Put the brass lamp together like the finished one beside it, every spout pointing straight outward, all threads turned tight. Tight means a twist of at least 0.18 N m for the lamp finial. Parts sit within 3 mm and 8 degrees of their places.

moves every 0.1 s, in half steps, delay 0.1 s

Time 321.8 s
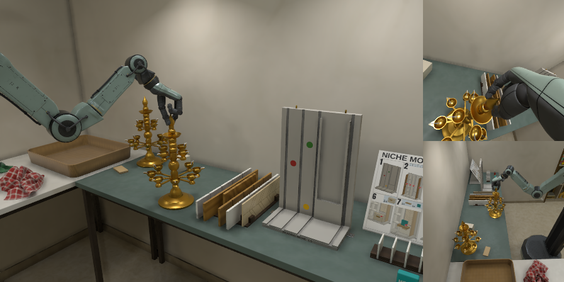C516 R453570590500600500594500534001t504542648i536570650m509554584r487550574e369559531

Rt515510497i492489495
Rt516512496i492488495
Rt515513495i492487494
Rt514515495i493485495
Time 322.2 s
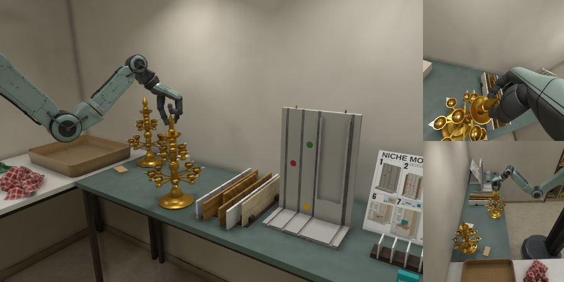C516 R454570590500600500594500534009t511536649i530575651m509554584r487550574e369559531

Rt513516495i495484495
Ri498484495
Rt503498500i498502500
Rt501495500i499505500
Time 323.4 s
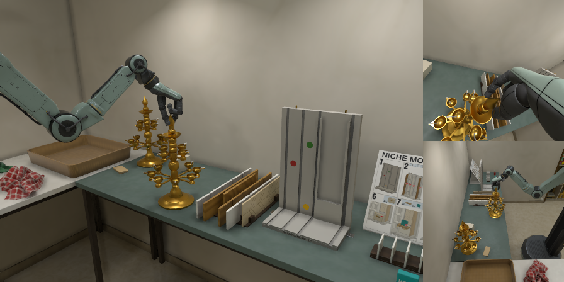C516 R453570590500600500594500534002t502541648i539570650m509554584r487550574e369559531

Rt514509499i493489496
Ri493489496
Rt514509499i493489496
Rt514510497i492489495
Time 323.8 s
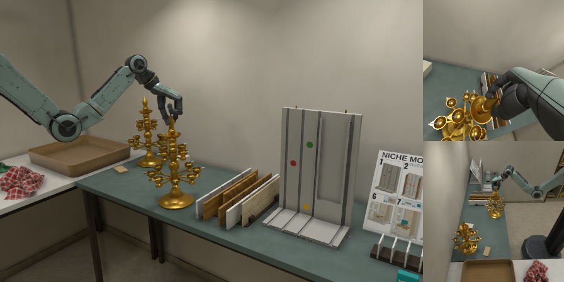C516 R453570590500600500594500534003t506541649i536571651m509554584r487550574e369559531

Rt515511496i492488495
Rt515513495i492487494
Rt515514495i493486495
Rt513516495i494485495
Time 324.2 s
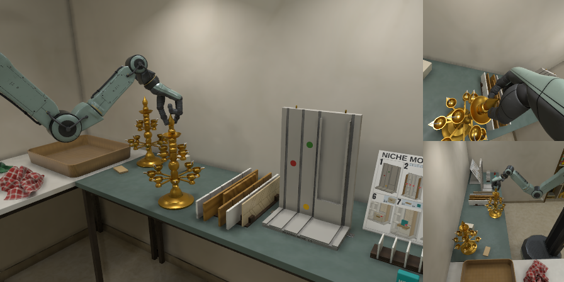C516 R454570590500600500594500534011t514535649i526576651m509554584r487550574e369559531

Rt511517494
Rt504500500i497501500
Rt502496500i499504500
Rt500496500i499505500
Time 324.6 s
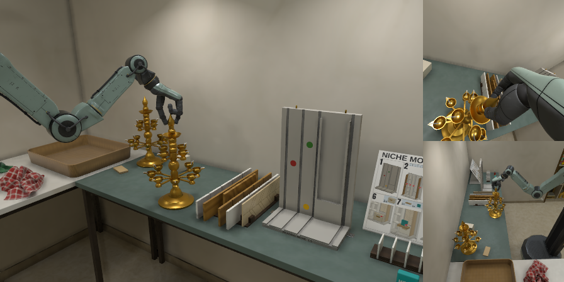C516 R454570589500600500594500534014t521533649i520578651m509554584r487550574e369559531

Rt495497499i504503499
Rt487501500i512499500
Rt481506500i517494500
Rt483510500i516491500
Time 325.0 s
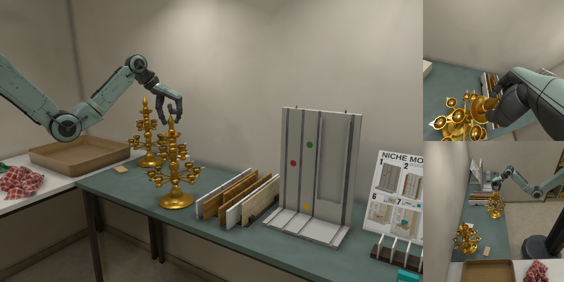C516 R453570590500600500594500534016t510532649i531580651m509554584r487550574e369559531

Rt492511499i508490499
Rt504513499i499487498
Rt511515498i492484496
Rt514510500
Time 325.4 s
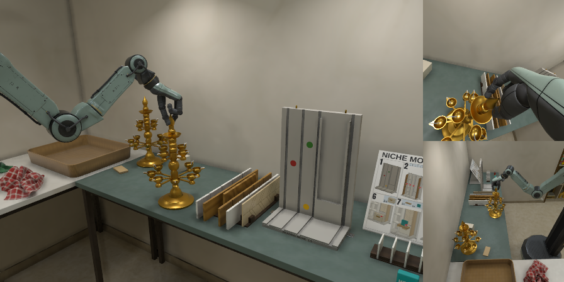C516 R453570590500600500594500534000t503543648i539569650m509554584r487550574e369559531

Rt513508499i493489496
Ri493490496
Rt514508498i492489495
Rt514509497i491489495
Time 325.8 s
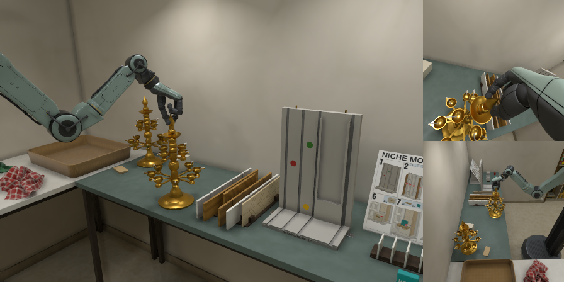C516 R453569590500600500594500534003t507541649i535572651m509554584r487550574e369559531

Rt515511496i491488495
Rt515513495i492487494
Rt514515495i493485495
Rt512516495
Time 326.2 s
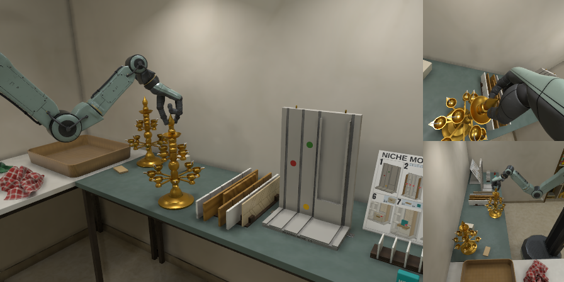C516 R454570590500600500594500534011t515535649i526577651m509554584r487550574e369559531

Rt505499500i496500500
Rt503497500i499502500
Rt501495499i499504499
Rt499497499i502503499
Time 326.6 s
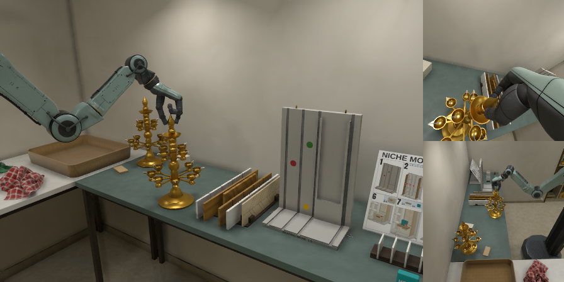C516 R453570589500600500594500534015t521532649i520580651m509554584r487550574e369559531

Rt491499500i509501500
R500500500t483504500i515496500
Rt481509500i517491500
Rt487510500i511490500
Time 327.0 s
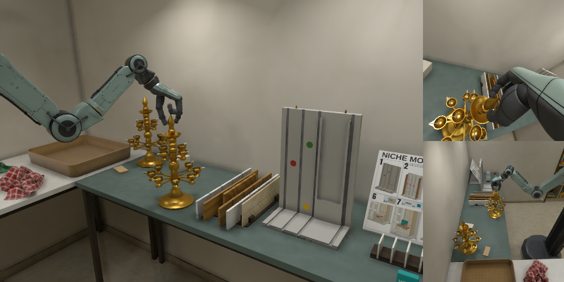C516 R453570590500600500594500534016t509532648i532580650m509554584r487550574e369559531

Rt499512500i502489499
Rt509515499i494486497
Rt513515498i491484495
Rt514509499i493489496
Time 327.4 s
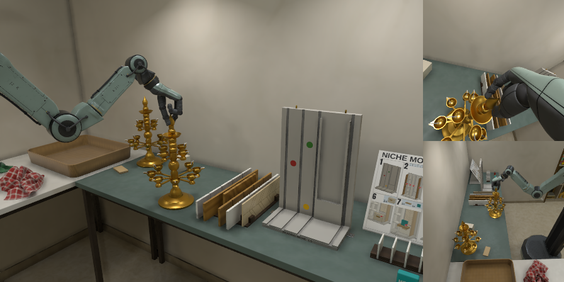C516 R453570590500600500594500534000t503543649i537570650m509554584r487550574e369559531

Ri493489496
Rt515509498i493489495
Rt515510497i492488495
Rt516511496i492488495
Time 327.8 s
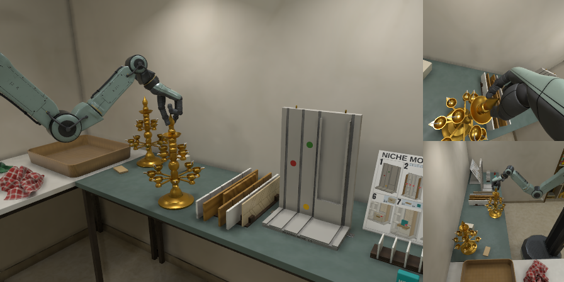C516 R453570590500600500594500534004t507540649i534573651m509554584r487550574e369559531

Rt515512495i492487494
Rt514515495i493486495
Rt512516495i495485495
hold
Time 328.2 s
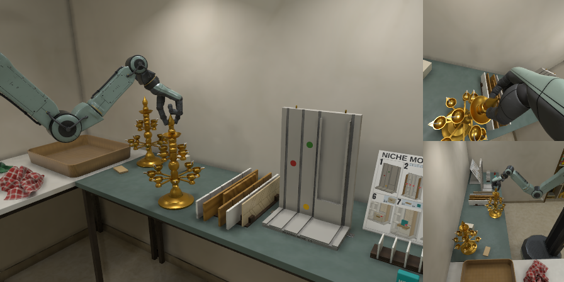C516 R454570589500600500594500534012t518535649i524577651m509554584r487550574e369559531

Rt503499499i498501500
Rt501496499i498504500
Rt500496499i499505499
Rt494497500i505503500
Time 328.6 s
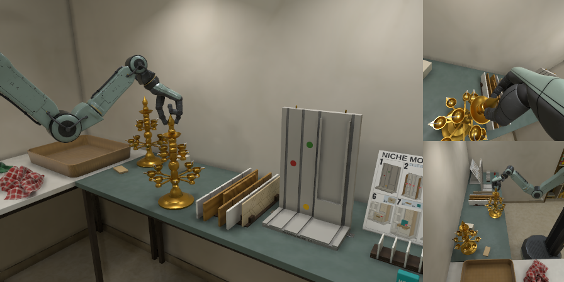C516 R453570590500600500594500534016t521532648i520580651m509554584r487550574e369559531

Rt486502500i513498500
Rt481507500i518493500
Rt484510500i515490500
Rt494511500i506490499
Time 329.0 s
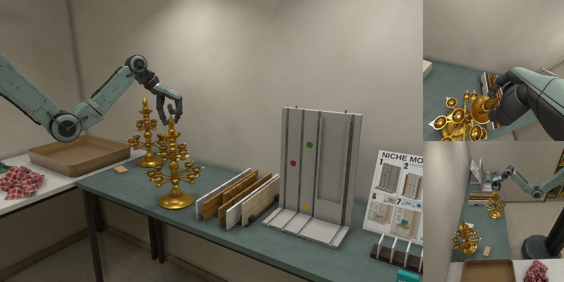C516 R453570590500600500594500534012t505534648i536578651m509554584r487550574e369559531

Rt505513499i496487497
Rt512515498i491484495
Rt514509500i492488497
Rt514508500
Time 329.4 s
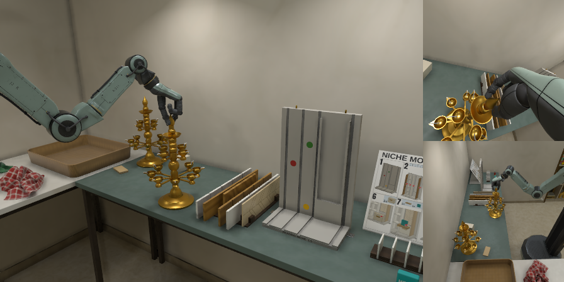C516 R453570590500600500594500534000t503543648i537570650m509554584r487550574e369559531

Rt514509499i493489496
Rt514510497i493489495
Rt515511496i492488494
Rt516512495i492487494
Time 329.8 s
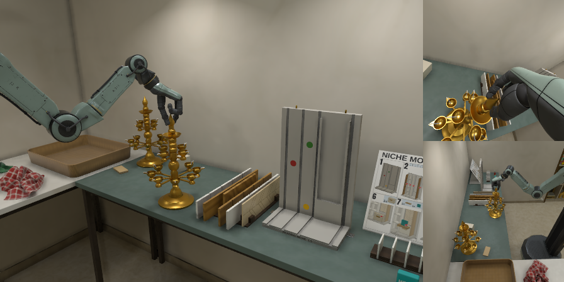C516 R454570590500600500594500534007t508538649i532574651m509554584r487550574e369559531

Rt515514495i492486495
Rt514516495i494485495
Rt512517495i496484495
Rt504500500i497501500
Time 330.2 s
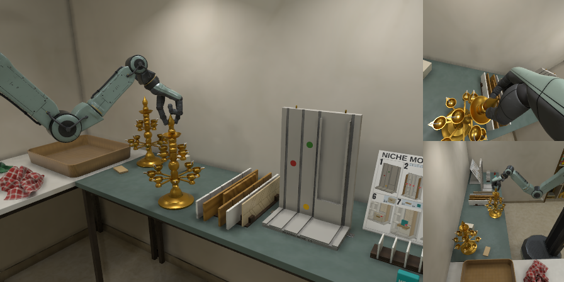C516 R454570589500600500594500534012t519534649i523577651m509554584r487550574e369559531

Rt502497499i499504500
Rt500496499i499505500
Rt497497499i503503499
R500500500t489500500i510500500
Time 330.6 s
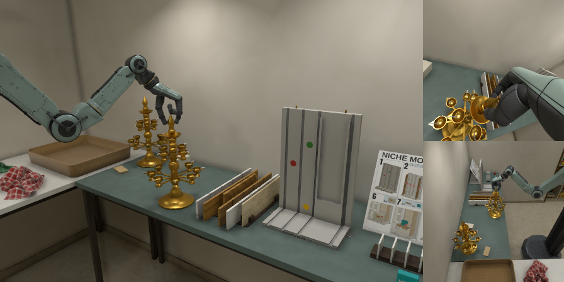C516 R453570590500600500594500534017t521531648i520581651m509554584r487550574e369559531

Rt482505500i516495500
Rt482509500i517491500
Rt490510500i510490500
Rt501512499i500488498
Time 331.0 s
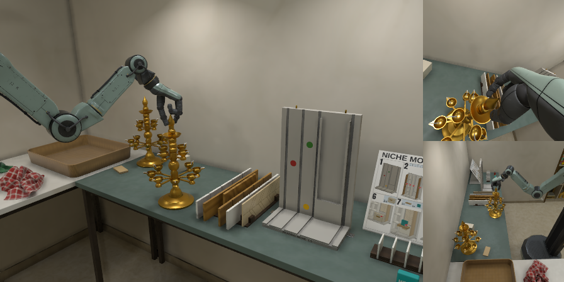C516 R453570590500600500594500534010t502536648i538576651m509554584r487550574e369559531

Rt510515499i493485496
Rt512515498i491485495
Rt514509499i493489496
Ri493489496
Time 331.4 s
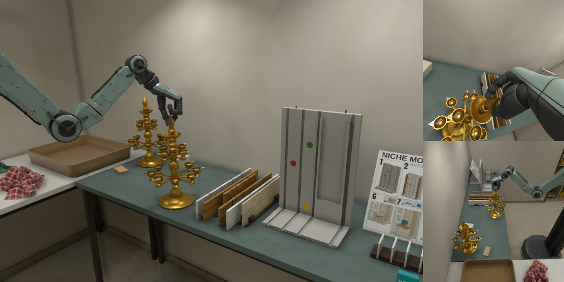C516 R453570590500600500594500534000t503543648i537570650m509554584r487550574e369559531

Rt515509498i493489495
Rt515510497i492489495
Rt515511496i491488495
Rt515513496i491487495
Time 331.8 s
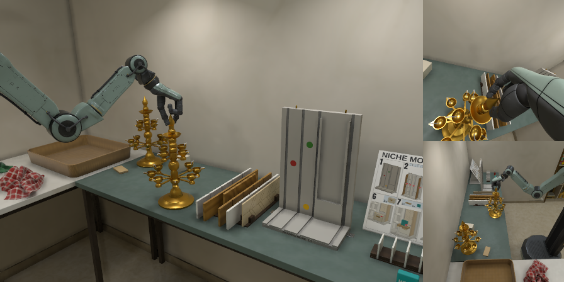C516 R454570590500600500594500534007t509538649i533574651m509554584r487550574e369559531

Rt514515495i492485495
Rt513517495
Ri498484495
Rt503498499i498502500
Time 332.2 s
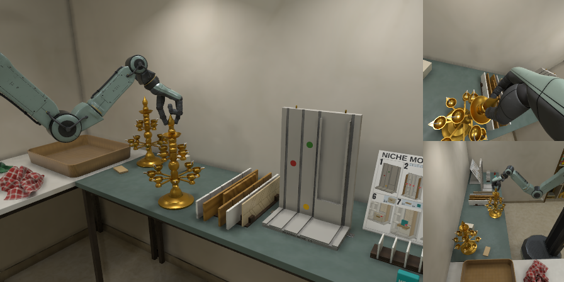C516 R454570589500600500594500534012t520534649i521577651m509554584r487550574e369559531

Rt500495499i499505500
Rt498495499i501504499
Rt492498500i507502500
Rt484503500i514497500
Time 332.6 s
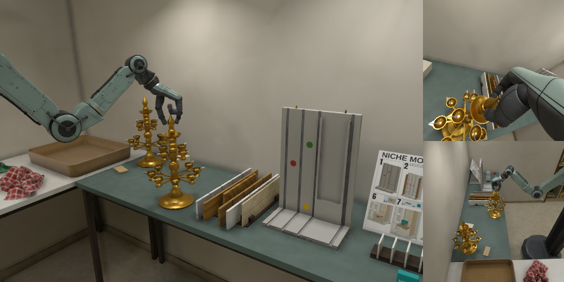C516 R453570590500600500594500534018t521530648i521581650m509554584r487550574e369559531

Rt481509500i517492500
Rt486511500i513490500
Rt497512500i504489499
Rt507514499i495487497
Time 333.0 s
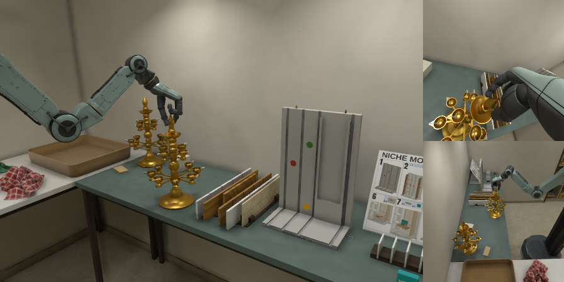C516 R453570590500600500594500534006t501538648i539574651m509554584r487550574e369559531

Rt513515498i492484495
Rt514508499i493488496
Ri493489496
Rt514508498i492489495
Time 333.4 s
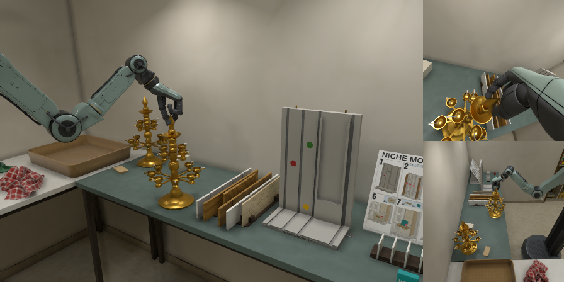C516 R453570589500600500594500534001t504542648i537570650m509554584r487550574e369559531

Rt515510497i492489495
Rt515511496i492488494
Rt515513496i492487495
Rt515514495i493486495
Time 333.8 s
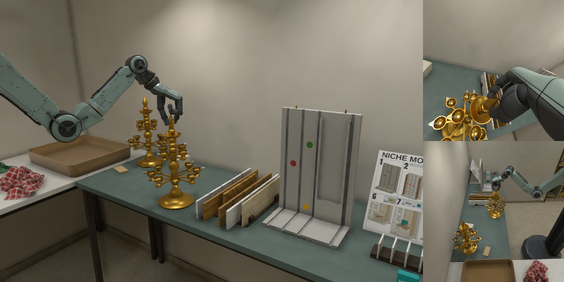C516 R454570590500600500594500534008t511537649i531575651m509554584r487550574e369559531

Rt513516495i494485495
Rt512517494
Rt504499500i496501500
Rt502496499i498504500
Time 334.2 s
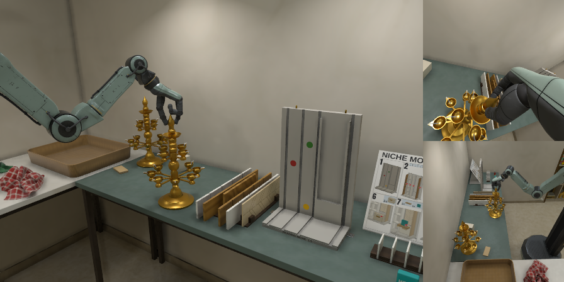C516 R454570589500600500594500534012t520534649i521577650m509554584r487550574e369559531

Rt501496500i499505500
Rt496497500i504503500
Rt488501500i512499500
Rt481506500i517494500
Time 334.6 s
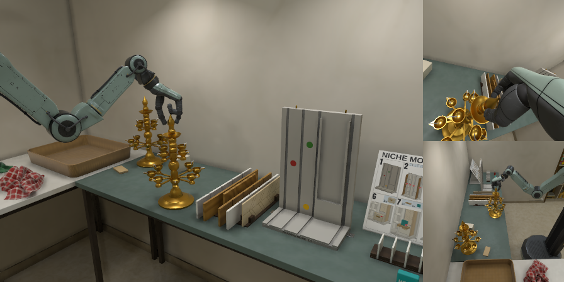C516 R453570590500600500594500534019t517530649i525582651m509554584r487550574e369559531

Rt482510500i516491500
Rt492511500i508490499
Rt503513499i498487498
Rt512515498i492484496
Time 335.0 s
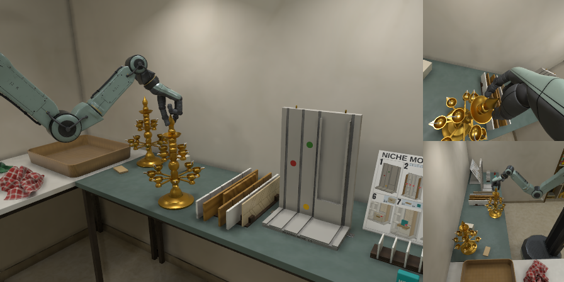C516 R453570590500600500594500534001t502542649i539571650m509554584r487550574e369559531

Rt514510499i492488496
Rt514508499
Rt514509499i493489496
Rt514510497i492489495
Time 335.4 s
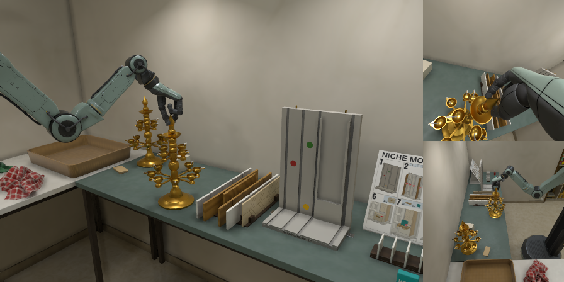C516 R453570590500600500594500534002t505541649i536571651m509554584r487550574e369559531

Rt514510497i492488495
Rt515511495i492488494
Rt514513495i493486494
Rt513515495i493485495
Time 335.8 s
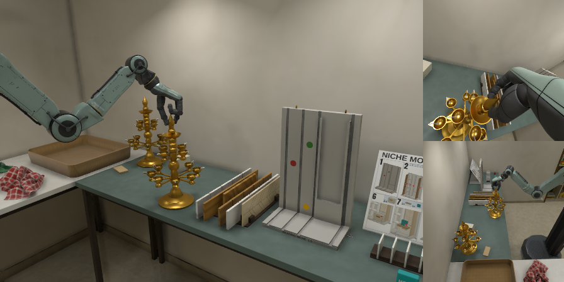C516 R454570590500600500594500534009t513536649i529576651m509554584r487550574e369559531

Rt511517495
Rt504500500i496501500
Rt502498500i499503500
Rt501495499i499504499
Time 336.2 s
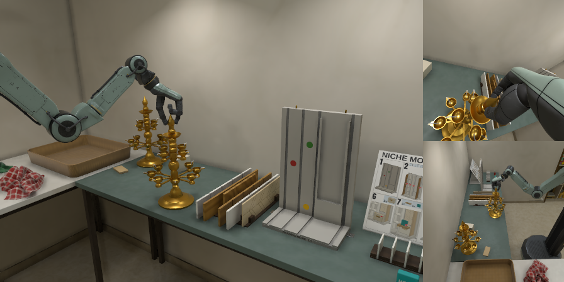C516 R453570589500600500594500534014t521533649i520579651m509554584r487550574e369559531

Rt498496499i501503499
Rt490499500i508501500
Rt483504500i515496500
Rt482509500i518491500
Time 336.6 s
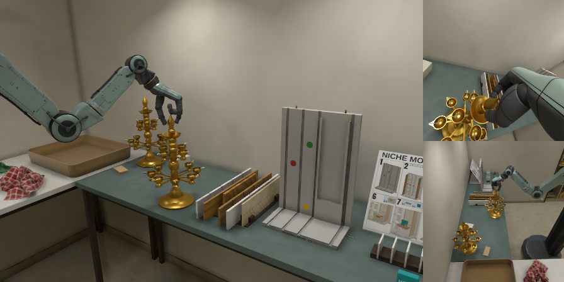C516 R453570590500600500594500534019t515530648i525582650m509554584r487550574e369559531

Rt488510500i512490500
Rt499512500i502489499
Rt509515499i494486497
Rt513515498i491484495
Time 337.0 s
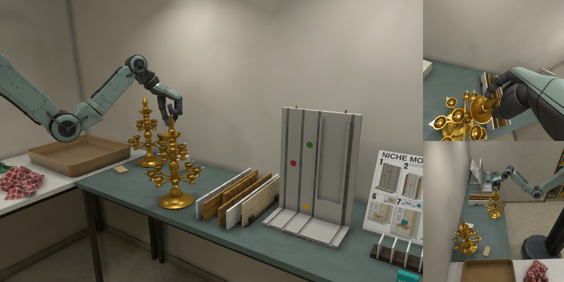C516 R453570590500600500594500534001t502542649i539570650m509554584r487550574e369559531

Rt514509499i493489496
Ri493489496
Rt514509498i492489495
Rt515510497i492489495
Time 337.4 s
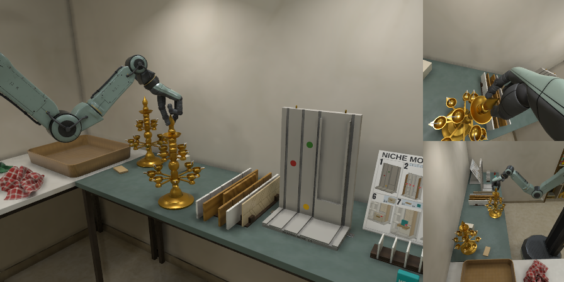C516 R453570590500600500594500534003t506541649i536571651m509554584r487550574e369559531

Rt515511496i491488495
Rt515513495
Rt515515495i493486495
Rt513517495i495485495
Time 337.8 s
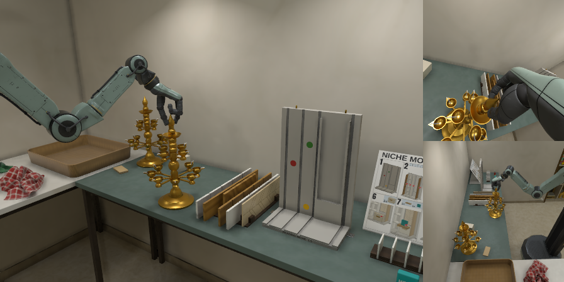C516 R454570590500600500594500534011t514535649i527576651m509554584r487550574e369559531

Rt511518494i497484495
Rt503499499i497502500
Rt501496499i499505500
Rt499496500
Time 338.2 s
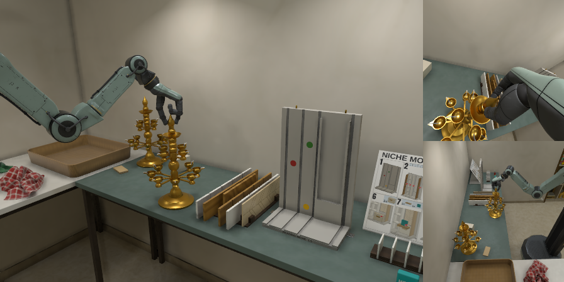C516 R454570589500600500594500534014t522533649i520579651m509554584r487550574e369559531

R498500501t493497500i505502500
Rt486502500i513498500
Rt481507500i518493500
Rt484510500i515491500
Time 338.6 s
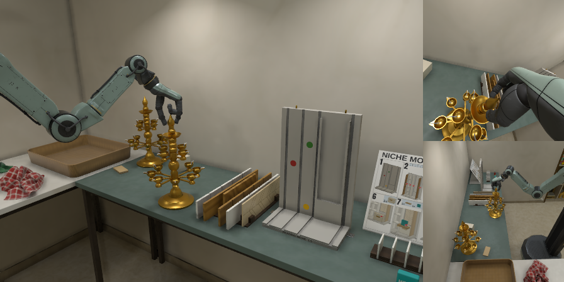C516 R453570590500600500594500534017t512531648i529581651m509554584r487550574e369559531

Rt494511500i506490499
Rt505514499i496487497
Rt513515498i492484495
Rt514509499i492488496
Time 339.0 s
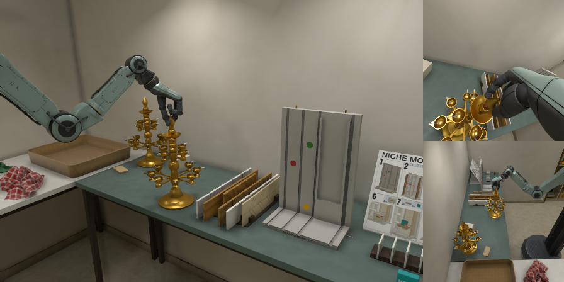C516 R453570590500600500594500534000t503543649i538570650m509554584r487550574e369559531

Rt514508499
Rt514508499i493489496
Rt514510497i493489495
Rt515511496i492488495
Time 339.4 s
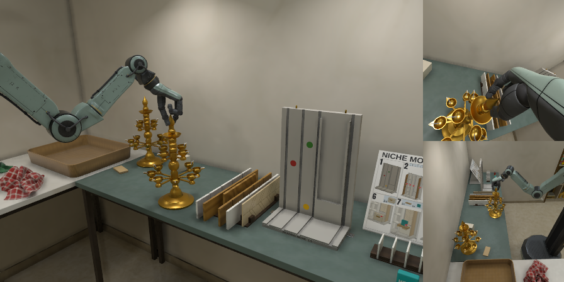C516 R454570590500600500594500534004t506540649i535572651m509554584r487550574e369559531

Rt515512496i491488495
Rt515514495i492486495
Rt514516495i494485495
Rt512517494i497484495
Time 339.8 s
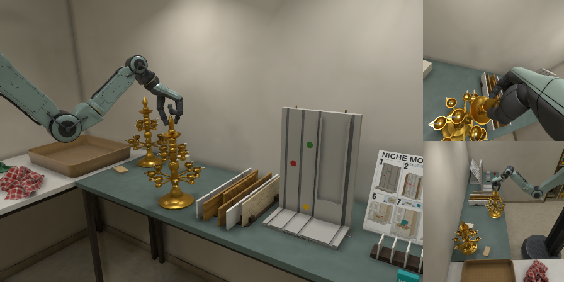C516 R454570590500600500594500534011t515535649i525577651m509554584r487550574e369559531

Rt504500500i497501500
Rt502497500i499504500
Rt500496500i499505500
Rt497497499i503503499
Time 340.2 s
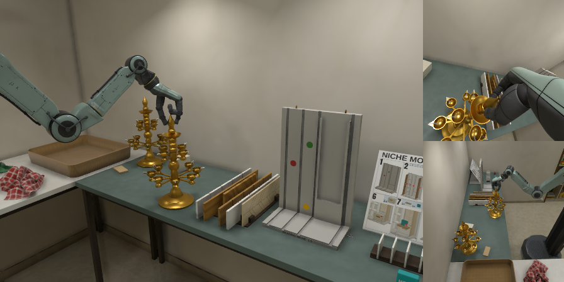C516 R453570590500600500594500534015t521532649i520580651m509554584r487550574e369559531

Rt489500499i510500499
Rt482505500i516495500
Rt482509500i517491500
Rt490510500i510490500
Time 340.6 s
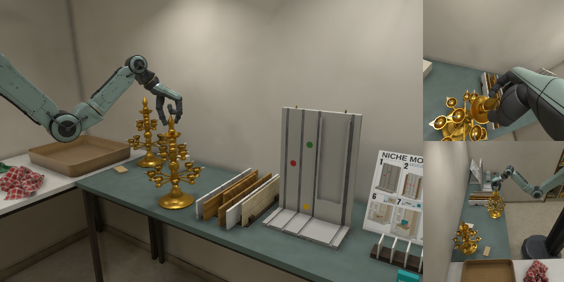C516 R453570590500600500594500534015t508533649i533579650m509554584r487550574e369559531

Rt501513499i500488498
Rt510515498i492485496
Rt512515498i491485495
Rt514509500i493489497
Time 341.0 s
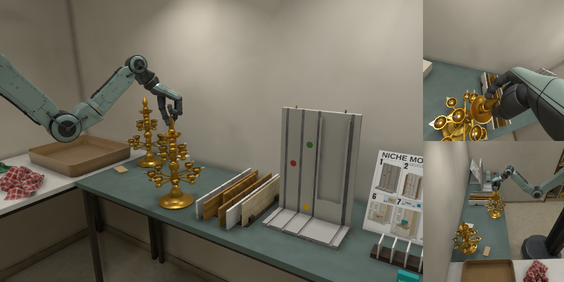C516 R453570590500600500594500534000t504544648i537569650m509554584r487550574e369559531

Rt513508499i493490496
Rt514508498i493490496
Rt514509497i492489495
Rt515511496i492488495
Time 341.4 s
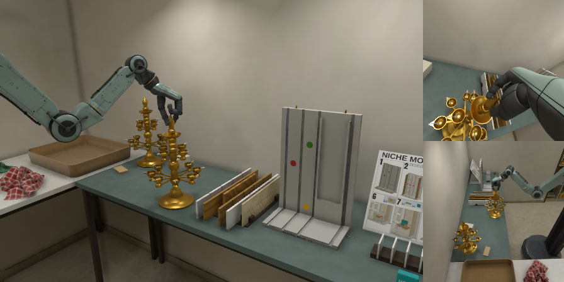C516 R453570590500600500594500534005t508539649i534573651m509554584r487550574e369559531

Rt515513495i492487494
Rt514515495i493486495
Rt512517495
Rt510518494
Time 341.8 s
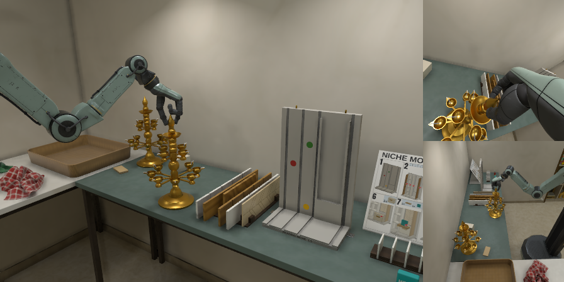C516 R454570590500600500594500534012t517535649i523577651m509554584r487550574e369559531

Rt503498499i498502500
Rt501495499i499504500
Rt498495500i500504500
Rt492498500i507502500
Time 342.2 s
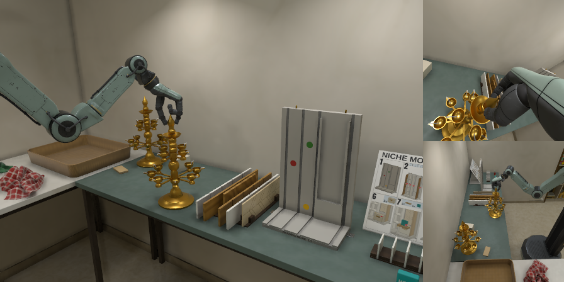C516 R453570590500600500594500534016t522532648i521580651m509554584r487550574e369559531

Rt484503500i514497500
Rt481509500i518492500
Rt486510500i513490500
Rt497512500i504489499
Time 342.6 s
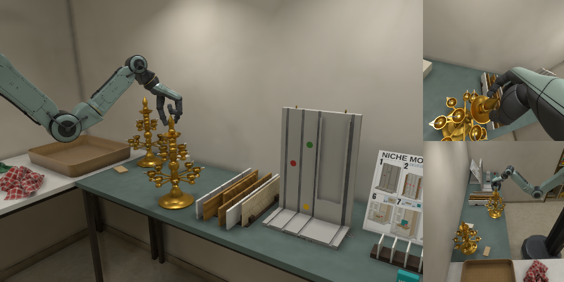C516 R453570590500600500594500534011t504535649i537577651m509554584r487550574e369559531

R500500500t507514499i495486497
Rt512515498i491484495
Rt513508499i492489496
Rt513507499
